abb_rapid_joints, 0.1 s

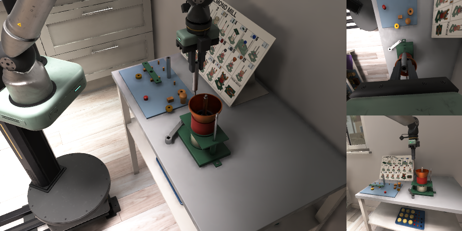R joints -14 32 -5 73 3 75 53, 620 111 281, 0 0 -100, 69 72 -1, 17. Torso joints 491. Camera 821 -591 806, -26 66 -71, 93 36 -1
MoveAbsJ [-14.1,32.1,-5.1,73.3,2.6,74.9,52.7], vmax, fine, tool0;
g_MoveTo 17.2;
Set_torso [491.4];

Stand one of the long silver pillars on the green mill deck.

MoveAbsJ [-14.1,32.3,-5.1,73.7,2.6,74.3,52.7], vmax, fine, tool0;
g_MoveTo 0.3;
